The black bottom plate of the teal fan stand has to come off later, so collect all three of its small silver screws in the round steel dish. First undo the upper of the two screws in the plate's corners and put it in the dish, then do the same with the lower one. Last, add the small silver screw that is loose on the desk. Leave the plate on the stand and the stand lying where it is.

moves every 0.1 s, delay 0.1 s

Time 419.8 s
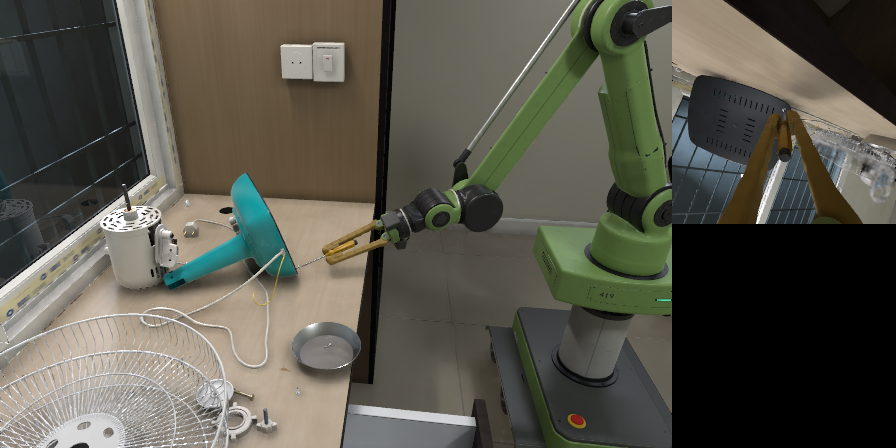C527 R495640480408536483533546418008e642518516

R501500499456517492500
R501499500455517492500
R500499500455517491500
R500499499455517491500
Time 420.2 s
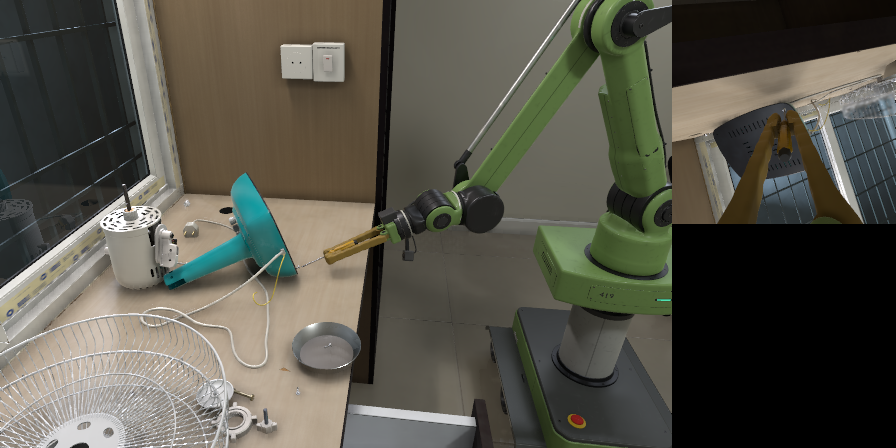C527 R495640479408536483511482402008e641518515

R500499499456517491500
R500498500456517491500
R499498500456518492500
R499498501455518492500
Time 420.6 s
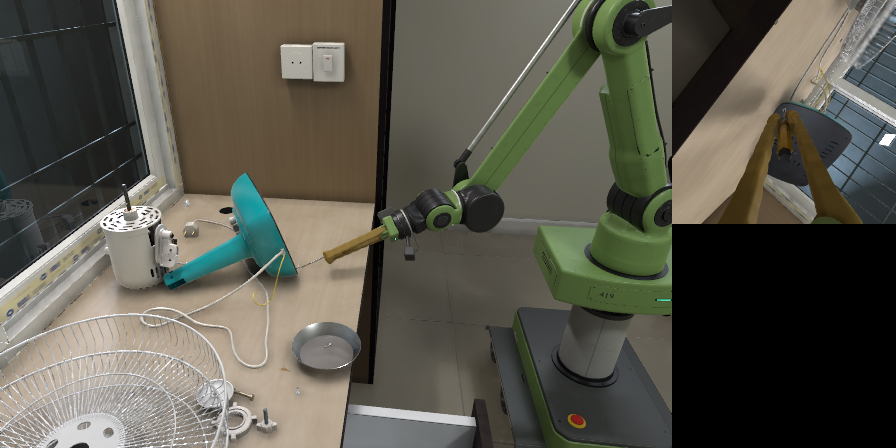C527 R495640478408536483483427434008e642518515

R500498501455517492500
R500497502455517491500
R499497501456517491500
R499497502455518491500
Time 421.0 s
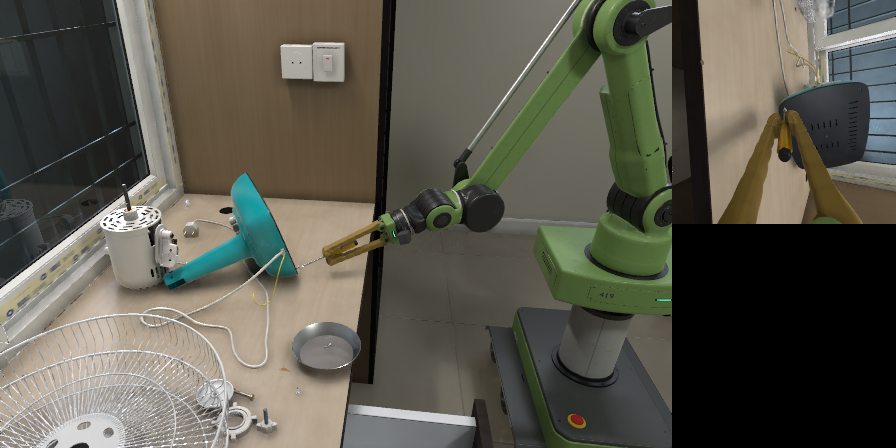C527 R495639477408536483464407498008e642518515

R499498502455518492500
R499498502456517492500
R499498503455518491500
R499497503458516492500
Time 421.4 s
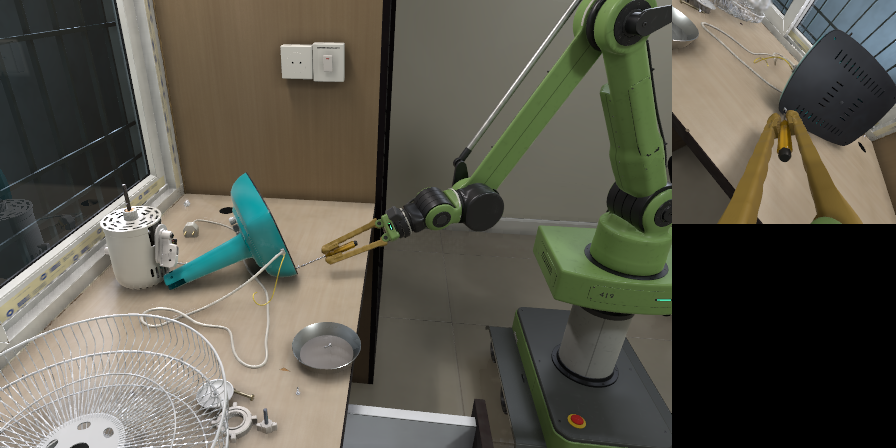C527 R494638478408536483462432563008e643518515

R499498502474510495500
hold
hold
R500500502500500500500
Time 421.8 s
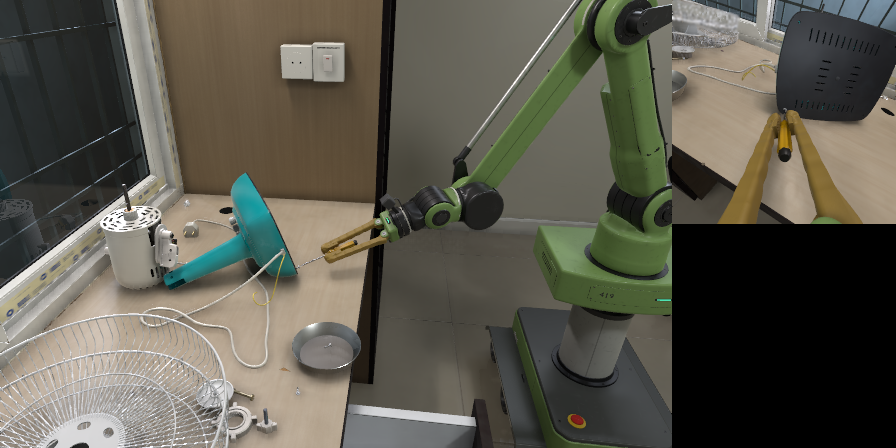C527 R494638478408536483468458585008e643518515

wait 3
R499500502
R498501502
R497502502
hold
